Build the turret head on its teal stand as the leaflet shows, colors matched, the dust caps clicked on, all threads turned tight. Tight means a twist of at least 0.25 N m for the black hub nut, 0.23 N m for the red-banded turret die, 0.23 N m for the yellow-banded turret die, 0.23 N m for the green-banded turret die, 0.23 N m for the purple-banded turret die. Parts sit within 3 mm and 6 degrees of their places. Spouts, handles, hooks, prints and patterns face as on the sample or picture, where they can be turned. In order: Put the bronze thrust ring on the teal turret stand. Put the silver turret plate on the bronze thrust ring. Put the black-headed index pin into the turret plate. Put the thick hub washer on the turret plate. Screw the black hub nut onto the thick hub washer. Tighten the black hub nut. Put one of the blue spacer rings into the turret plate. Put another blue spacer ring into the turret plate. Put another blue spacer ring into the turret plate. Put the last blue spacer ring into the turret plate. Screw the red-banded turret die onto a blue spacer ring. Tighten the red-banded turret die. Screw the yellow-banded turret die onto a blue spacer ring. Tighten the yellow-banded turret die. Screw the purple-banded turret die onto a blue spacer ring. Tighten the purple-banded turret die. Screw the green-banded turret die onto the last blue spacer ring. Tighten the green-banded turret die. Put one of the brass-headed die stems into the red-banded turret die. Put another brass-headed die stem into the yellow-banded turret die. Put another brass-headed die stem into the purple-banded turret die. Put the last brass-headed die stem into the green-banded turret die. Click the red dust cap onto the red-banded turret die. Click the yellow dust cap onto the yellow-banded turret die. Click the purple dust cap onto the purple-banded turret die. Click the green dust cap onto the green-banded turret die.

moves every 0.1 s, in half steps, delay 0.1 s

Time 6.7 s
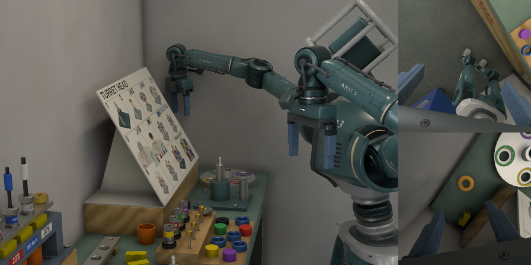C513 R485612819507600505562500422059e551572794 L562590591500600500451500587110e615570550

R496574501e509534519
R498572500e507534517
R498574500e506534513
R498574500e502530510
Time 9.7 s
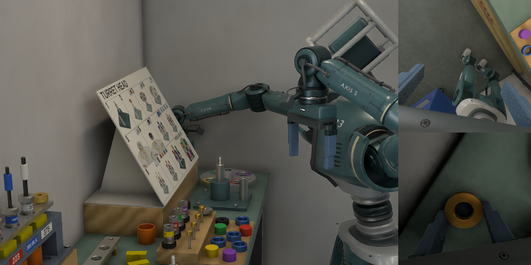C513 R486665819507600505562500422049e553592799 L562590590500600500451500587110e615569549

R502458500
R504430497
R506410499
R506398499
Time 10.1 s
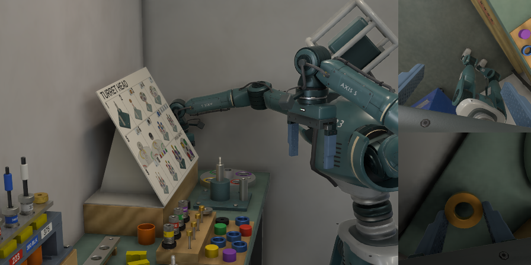C513 R486657819507600505562500422049e554590801 L562590591500600500451500587110e615569549

R506394499
R506396499
R506396497
R507396495
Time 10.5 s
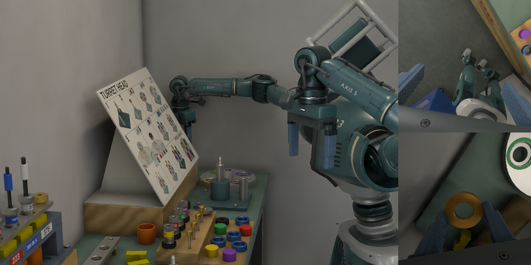C513 R487636819506600505562500422049e557585801 L562590591500600500451500587110e615569549

R509396490502502500500
R516404471
R522414448
R528428426
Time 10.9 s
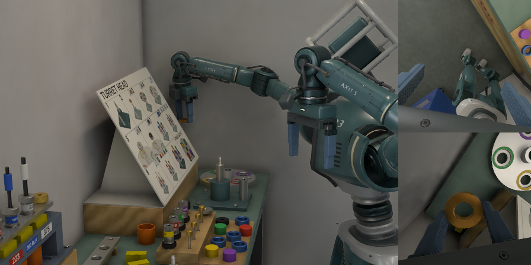C513 R489614816507600505562500421049e557578800 L562590591500600500451500587110e615569549

R532438414e521476505
R533446407e524460500
R535450405e526452496
R536462401e521462494
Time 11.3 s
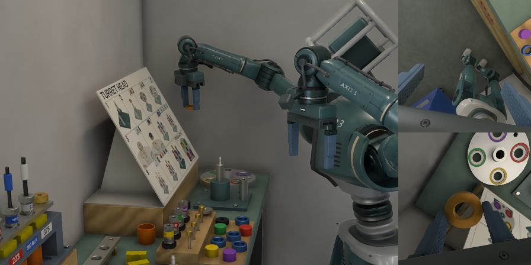C513 R495600799506600506562501422049e561573801 L562590591500600500451500587110e615569549

R536478401e513476496
R533500403498500498500e508490499
R530520410e504498501
R529540416e501506504
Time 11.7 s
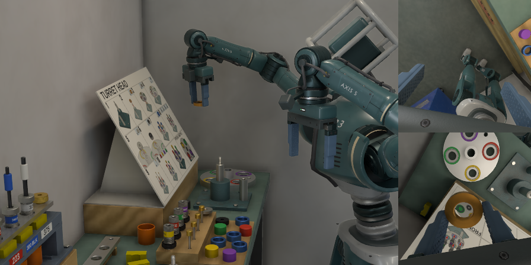C513 R503595779506600507562501422049e564567800 L562590590500600500451500587110e615569550

R525550421e498508502
R524558425e494508501
R522560425e491504497
R522558427e489498494
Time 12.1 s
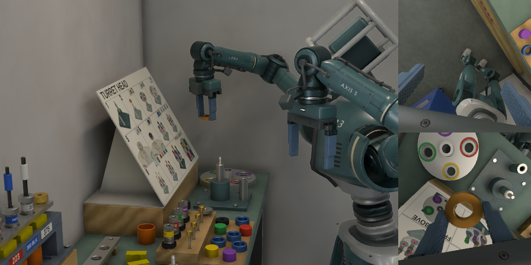C513 R508604762507600507562501422049e564568800 L562590591500600500451500587110e615569549

R523554431
R517542444
R512530462498500500500
R507516481
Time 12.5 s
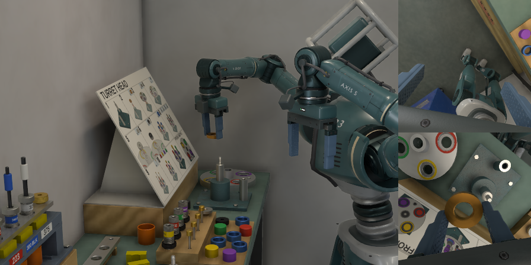C513 R513615748507600507562501422049e561567798 L562590590500600500451500587110e615569549

R503506493498500500500
hold
hold
B500501499
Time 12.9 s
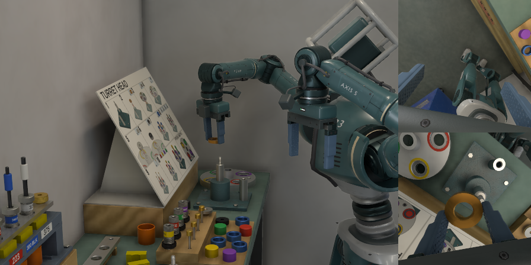C513 R514617746507600505562500422049e560568798 L562590591500600500451500587110e615569549

B500505496
B501510491
R500498498 B502515486
B503520482
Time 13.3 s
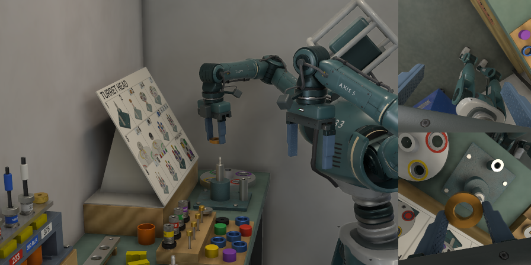C513 R515617745507600505561500420049e562568797 L561590589500600500452500588110e613569548

B503525478
B503529474
B504532471
B505534469
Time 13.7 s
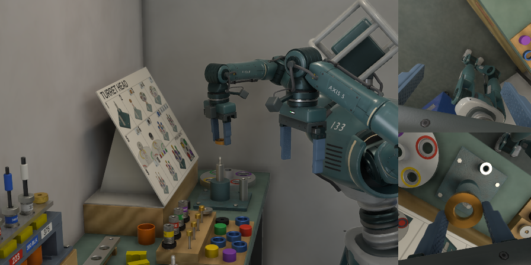C513 R520617741507600505555500417049e570568790 L555590582500600500458500591110e605569538

B505536468
B505538466
B505538466
B506537466
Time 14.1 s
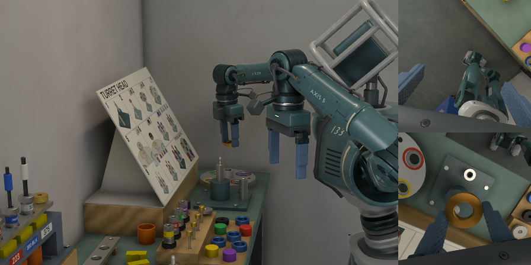C513 R526617735508600504547500412049e580568779 L546590573500600500467500594110e592569525

B505535468
B505534469
B504532472
B504528475
